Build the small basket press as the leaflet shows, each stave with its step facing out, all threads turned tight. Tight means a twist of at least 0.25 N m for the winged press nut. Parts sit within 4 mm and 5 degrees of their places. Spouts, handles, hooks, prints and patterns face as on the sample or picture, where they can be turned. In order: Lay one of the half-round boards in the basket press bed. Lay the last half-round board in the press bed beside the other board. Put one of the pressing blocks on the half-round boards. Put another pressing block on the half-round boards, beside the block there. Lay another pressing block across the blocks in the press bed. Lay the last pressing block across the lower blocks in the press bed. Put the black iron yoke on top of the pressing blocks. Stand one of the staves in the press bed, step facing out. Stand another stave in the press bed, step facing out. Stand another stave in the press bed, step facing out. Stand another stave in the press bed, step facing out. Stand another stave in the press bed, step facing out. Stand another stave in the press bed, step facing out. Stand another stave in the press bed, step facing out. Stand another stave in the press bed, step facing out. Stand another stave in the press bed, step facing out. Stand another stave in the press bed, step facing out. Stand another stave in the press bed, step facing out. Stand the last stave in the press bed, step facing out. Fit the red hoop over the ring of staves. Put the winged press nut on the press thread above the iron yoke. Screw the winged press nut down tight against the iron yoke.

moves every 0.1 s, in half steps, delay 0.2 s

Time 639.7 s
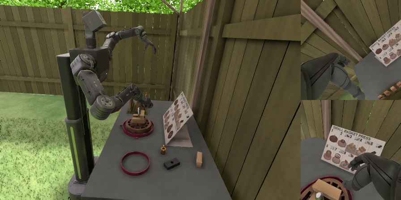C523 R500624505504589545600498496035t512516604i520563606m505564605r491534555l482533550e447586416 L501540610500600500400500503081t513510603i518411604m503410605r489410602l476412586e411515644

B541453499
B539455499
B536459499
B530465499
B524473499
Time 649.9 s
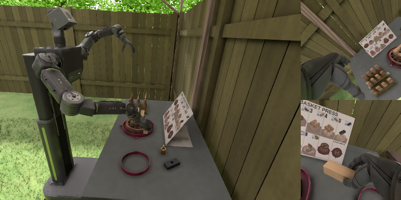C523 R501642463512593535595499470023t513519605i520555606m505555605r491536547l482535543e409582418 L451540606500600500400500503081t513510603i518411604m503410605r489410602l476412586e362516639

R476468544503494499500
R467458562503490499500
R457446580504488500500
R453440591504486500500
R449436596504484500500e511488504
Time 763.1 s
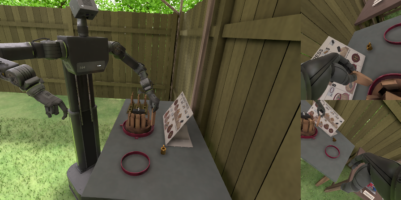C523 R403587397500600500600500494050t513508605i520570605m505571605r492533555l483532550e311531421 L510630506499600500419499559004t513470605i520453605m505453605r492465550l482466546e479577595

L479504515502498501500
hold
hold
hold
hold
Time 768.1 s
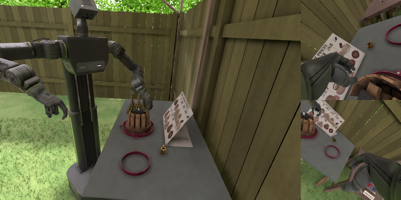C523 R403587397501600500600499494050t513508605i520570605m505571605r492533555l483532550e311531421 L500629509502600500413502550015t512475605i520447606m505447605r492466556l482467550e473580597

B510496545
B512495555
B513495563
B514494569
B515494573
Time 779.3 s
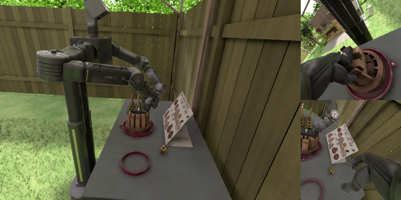C523 R502588428500600501579499562050t513508605i520570605m505571605r492533555l483532550e417531385 L501641528500600501589499546004t512470605i520453605m505454605r491465550l482465545e484560587

L497502503t500497499i500501500m500501500
Lt500499500i500499500m500499500
L499500504t500501500
L499498504t500502500i500498500m500498500
L499488504t500502500i500497500m500497500
L497476503t500499500i500501500m500499500
L497462503t500504500i500495500m500494500r500500501l500500501
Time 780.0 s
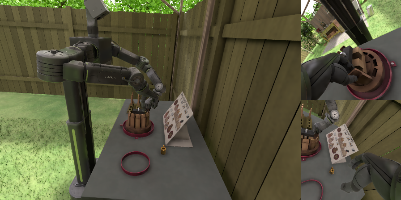C523 R502588428500600501579499562050t513508605i520570605m505571605r492533555l483532550e417531385 L501641529500600501589499546008t512472605i520451605m504453605r491465550l482465545e484560586

L498454510500494500500t500505499i500494500m500493500r500501502e507470520
L497458535500474500500r500501504
L495470567500452500500m501496500r500501504l501502503
L492484596500432500500t501501500r500501504
L492494611498420499500r500500502
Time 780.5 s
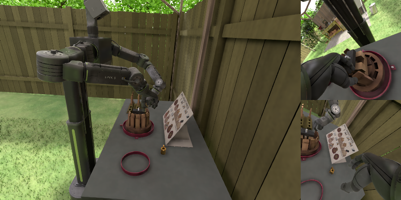C523 R502588428500600501579499562050t513508605i520570605m505571605r492533555l483532550e417531385 L501633532501600501585499553019t512477604i520445605m505445605r491466552l481466546e484555592

L490502617497414501500l500500501e419480621
L490504617497414501500l500500501
L493504616499414502500l500500501
L493504614500414500500
L493504616500414500500
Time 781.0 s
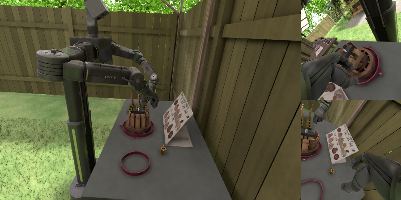C523 R502587428500600500579499562050t513508605i520570605m505571605r492533555l483532550e417531385 L500632556500600500537499593021t513478604i520444605m505444605r491466555l482467549e469550619

L493502616500414500500
L490502617500414500500
L491504615500414500500
L491504615500414500500
L493504614501414498500
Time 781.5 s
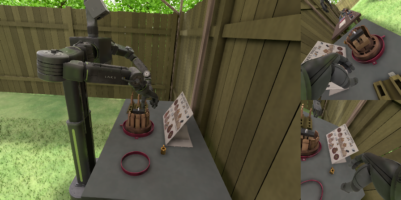C523 R502587428500600500579499562050t513508605i520570605m505571605r492533555l483532550e417531385 L498633582500600500471500596021t513478604i520444605m505444605r491466555l482467549e447545635

L491504613501414498500
L493504609501416498500
L492502600500424500500
L493502588500434500500
L493502581500438500500
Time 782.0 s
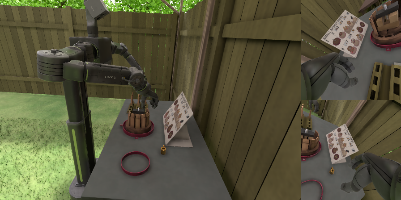C523 R502587428500600500579499562050t513508605i520570605m505571605r492533555l483532550e417531385 L497634607500600500418499558021t513478604i520444605m505444605r491466555l482467549e432538641

L494502579501438498500
L497500578501440498500
L498498564501452498500
L500498543499466497500
L499498523501482498500
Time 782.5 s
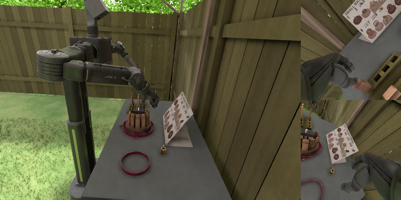C523 R502587428500600500579499562050t513508605i520570605m505571605r492533555l483532550e417531385 L495635625499600500401499514021t513478604i520444605m505444605r491466555l482467549e425536643

hold
hold
hold
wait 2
L497500497
L498500495
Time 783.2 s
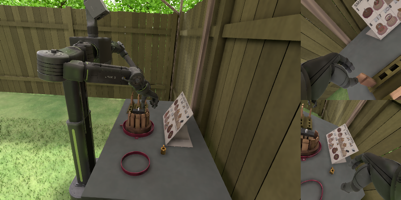C523 R502587428500600500579499562050t513508605i520570605m505571605r492533555l483532550e417531385 L496635629500600500400500503021t513478604i520444605m505444605r491466555l482467549e424535643

hold
hold
hold
L497512501t500497500i500502500m500502500
L497528501t500496500i500501500m500501500
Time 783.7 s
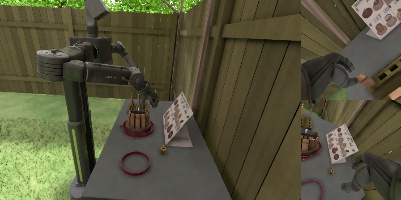C523 R502587428500600500579499562050t513508605i520570605m505571605r492533555l483532550e417531385 L496635628500600500400500503021t513478604i520444605m505444605r491466555l482467549e424535643

L496540499t500494498i500503499m500502499r500500498l501499499
L496542499t500496500i500504500m500504500r500500501l500500501
L498538499498498499500t500497500r500500501
L498530499i500503501m500504501
L498518499t500497500i500504500m500504500
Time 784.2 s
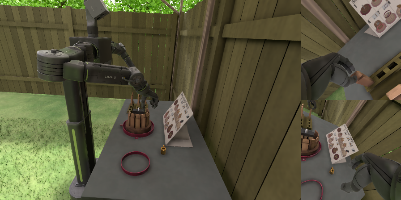C523 R502587428500600500579499562050t513508605i520570605m505571605r492533555l483532550e417531385 L496642629500600500400500503012t513472604i520448605m505447605r491466555l482467549e427539642

L496506499500500500500t500497500i500505500m500505500
Lt500497500i500506500m500505500
Lt500501500i500503500m500503500
Lt500496499i500502499m500501499r500500499l501500499
Lt501493497r500500497l501500498
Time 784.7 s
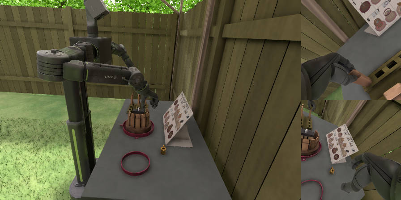C523 R502587428500600500579499562050t513508605i520570605m505571605r492533555l483532550e417531385 L495645628500600499400500503006t513471605i520453606m506453606r491466556l482467550e429542642

Lt501491498i499502499m500502499
Li499503499l501500498
Lt500494499i499504499m499504499r500500498l500500498
L499498502r500500498
Lr500500498l500500498
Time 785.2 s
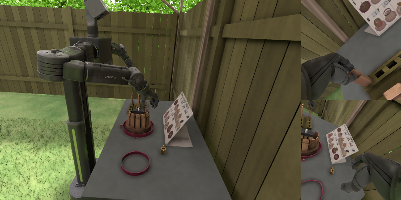C523 R502587428500600500579500562050t513508605i520570605m505571605r492533555l483532550e417531385 L495645628500600499400500503005t513469604i520452606m506452606r491466553l482467548e429542642

hold
hold
L498484499r500499499l500499499
L498468499
L498450495500504500500
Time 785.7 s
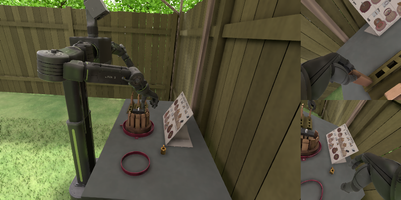C523 R502587428500600500579499562050t513508605i520570605m505571605r492533555l483532550e417531385 L496645629500600499400500503005t513470605i520453606m505453606r492466551l482467546e429542642

L498442484500512500500
L500450457500532500500
L501466427500552500500
L503482413500564500500
L503490411500566500500
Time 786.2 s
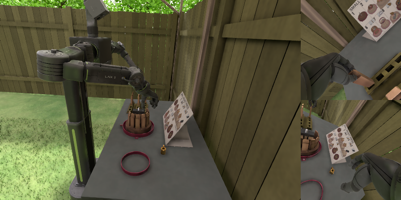C523 R502587428500600500579499562050t513508605i520570605m505571605r492533555l483532550e417531385 L496635624500600500401500514005t513470605i520453606m505453606r492465550l482466545e425536643

L503494411500566500500
L503494402500572500500
L503492391498578499500
L503490385498582499500
L503490385498584499500
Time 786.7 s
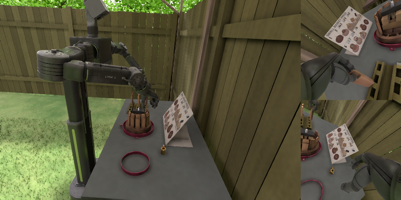C523 R502587428500600500579500562050t513508605i520570605m505571605r492533555l483532550e417531385 L497633604499600501421499561005t513470605i520453606m505453606r492465550l482466545e430538642

L503490385498584499500e571528473
L503490385498584499500e581528465
L504490387500584500500e586528457
L504492387500584500500e590530448
L504490387500584500500e594530436
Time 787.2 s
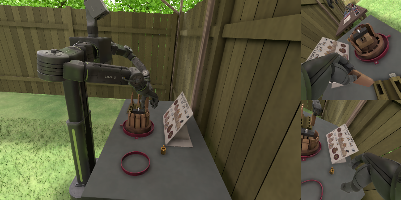C523 R502587428500600500579500562050t513508605i520570605m505571605r492533555l483532550e417531385 L498631578500600500474500596005t513470605i520453606m505453606r492465550l482466545e444543637

L502492387500582500500e596530426
L501494389500580500500e594528417
L497496393500572500500e587524412
L488502407500550500500
L477506424500528500500
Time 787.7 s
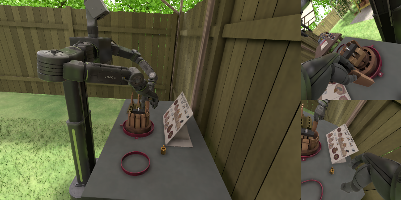C523 R502587428500600500579500562050t513508605i520570605m505571605r492533555l483532550e417531385 L500630553500600500537500593005t513470605i520453606m505453606r492465550l482466545e464550623

L473508448
L477506467
L486502486
L491500494498500499500
hold
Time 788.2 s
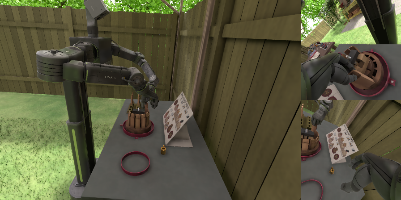C523 R502587428500600500579499562050t513508605i520570605m505571605r492533555l483532550e417531385 L496631539500600501552499585005t513470605i520453606m505453606r492465550l482466545e473553612

hold
hold
L496502499
L493504495501500498500
L491506494
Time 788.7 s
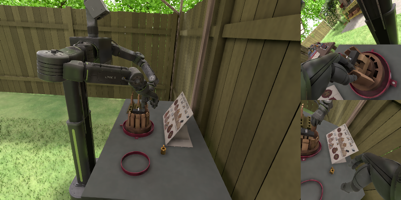C523 R502588428500600500579499562050t513508605i520570605m505571605r492533555l483532550e417531385 L495631539500600500553500585005t513470605i520453606m505453606r492465550l482466545e473554612

L490504494503500499500
L490506494503500499500
L492506493
L493508495
L496508499
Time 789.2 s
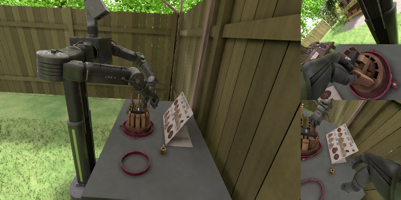C523 R502588428500600500579499562050t513508605i520570605m505571605r492533555l483532550e417531385 L494633537501600501553498585005t513470605i520453606m505453606r492465550l482466545e474554611

L497510501
L499512502
hold
hold
hold
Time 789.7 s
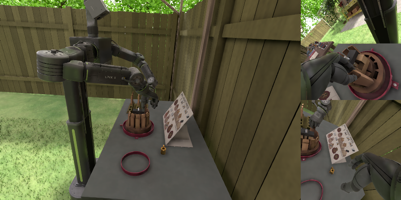C523 R502587428500600500579499562050t513508605i520570605m505571605r492533555l483532550e417531385 L494635537501600502553498585005t513470605i520453606m505453606r492465550l482466545e474556610

L497508501501500498500
L497518501
L497524501
L497522503
L497518503498498499500
L497514501
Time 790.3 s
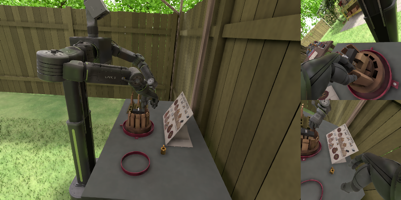C523 R502587428500600500579499562050t513508605i520570605m505571605r492533555l483532550e417531385 L494638536502600502553497585005t513470605i520453606m505453606r492465550l482466545e474557609

hold
hold
L497500501
hold
hold
hold
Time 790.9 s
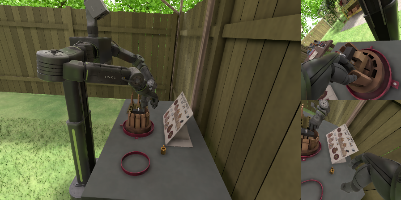C523 R502587428500600500579499562050t513508605i520570605m505571605r492533555l483532550e417531385 L493641536502600501552498586005t513470605i520453606m505453606r492465550l482466545e473559608

L499500504t501495499m500502499r500500499
Lt500498500i500501500m500501500r500500499
L500498504t500501500i500499500m500499500r500500501
Lt500501500i500498500m500498500r500500501
L499488504t500502500i500498500m500498500e506488500
L499478502t500502500i500497500m500497500
L499464502t500504500i500495500m500495500l500500501
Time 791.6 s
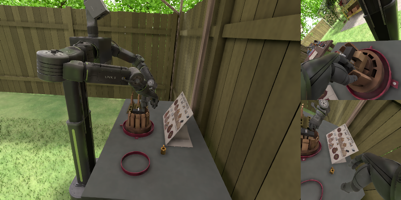C523 R502588428500600500579499562050t513508605i520570605m505571605r492533555l483532550e417531385 L494641537502600501552498585008t513472605i520452606m505451606r492465550l482466545e473559609

L497454501t500503500m500496500r500500502l500501502
L497440501r500501504l501501502
L497432501i500499500l501501502
L497440503t500500499l501501502
L497456501r500500502
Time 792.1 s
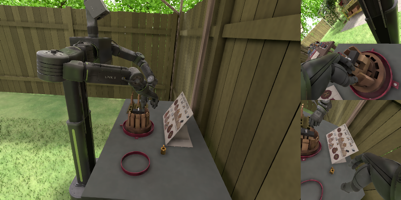C523 R502587428500600501579499562050t513508605i520570605m505571605r492533555l483532550e417531385 L494631537502600501552498586016t512475605i520446606m505447606r492466553l482467547e474554611

hold
Ll500500501
L497498501
Ll500499501
Lm500500499
hold
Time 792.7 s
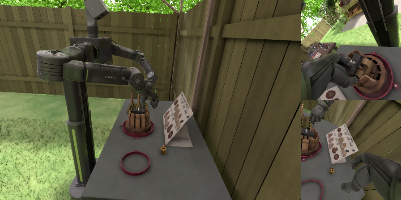C523 R502588428500600500579499562050t513508605i520570605m505571605r492533555l483532550e417531385 L494624537502600501552498586016t512475604i520446606m505446606r492466556l482468549e473550613

hold
B497499500
B488496500
B475492501
B463487501
B453484501
B446482501
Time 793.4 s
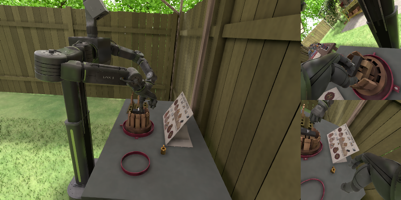C523 R498588427500600500579500562050t513508605i520570605m505571605r492533555l483532550e411531383 L490625536501600501552499586016t512475604i520446606m505447605r492466556l482467550e468550612

B442481502
B443480502
B446481501
B452484501
B461487501
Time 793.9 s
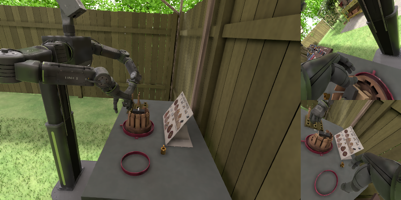C523 R467587418501600501578499562050t513508605i520570605m505571605r492533555l483532550e383531374 L458624527502600501551498586016t512475604i520446606m505447605r492466556l482467550e438550604

B473491501
B486495500
L507502505
hold
hold
